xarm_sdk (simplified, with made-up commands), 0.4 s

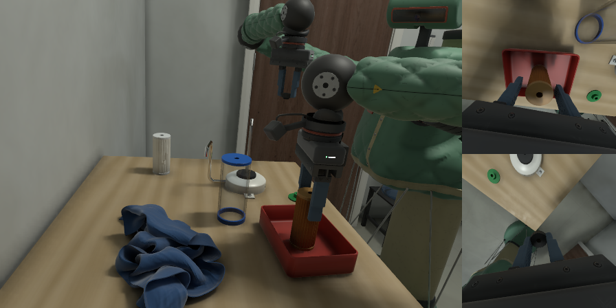R 517 159 226, 0 0 -100, 84 -55 0, 29. L 549 580 89, 0 0 -100, 0 -100 0, 64. Base. Camera 728 1070 339, -7 -94 -32, -100 4 8
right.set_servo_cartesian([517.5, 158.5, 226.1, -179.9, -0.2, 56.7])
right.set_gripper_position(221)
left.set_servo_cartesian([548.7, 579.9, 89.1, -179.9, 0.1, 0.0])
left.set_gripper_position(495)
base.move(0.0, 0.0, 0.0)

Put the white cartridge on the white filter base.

right.set_servo_cartesian([517.4, 158.5, 226.2, -179.9, -0.2, 56.8])
right.set_gripper_position(9)
left.set_servo_cartesian([550.0, 577.2, 133.8, -179.9, 0.1, -0.5])
left.set_gripper_position(519)
